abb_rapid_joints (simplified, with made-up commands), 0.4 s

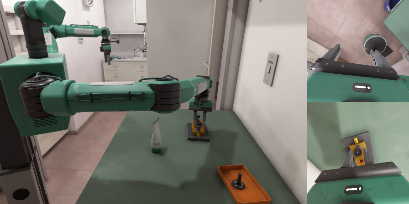R joints 93 28 -100 67 -85 83 165, 739 -209 1096, 0 0 -100, -80 60 0, 32. L joints 11 120 -5 109 120 -87 14, 419 525 1319, 0 0 -100, 0 -100 0, 110. Torso joints 778. Base. Camera 188 -931 1546, 35 86 -36, 92 -38 -1
T_ROB_R: MoveAbsJ [92.7,28.0,-100.2,66.6,-84.6,82.6,165.3], v10, fine, tool0;
T_ROB_R: g_MoveTo 31.6;
T_ROB_L: MoveAbsJ [11.5,119.8,-5.0,109.2,120.0,-87.3,14.3], v10, fine, tool0;
T_ROB_L: g_MoveTo 110.0;
Set_torso [777.8];
Set_base [0.0,0.0,0.0];

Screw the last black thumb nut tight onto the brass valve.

T_ROB_R: MoveAbsJ [92.4,28.1,-99.6,66.7,-85.0,82.9,148.9], v10, fine, tool0;
